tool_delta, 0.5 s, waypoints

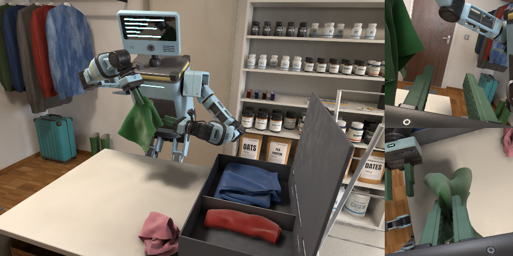R -210 284 1077, 47 86 -19, -33 -2 -94, 11. L -122 390 1165, -93 -14 34, 35 0 94, 40. Base. Camera 1467, 1 35 94, 100 -4 0

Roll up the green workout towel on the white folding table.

R529499450499500498496 L556502508500500501500
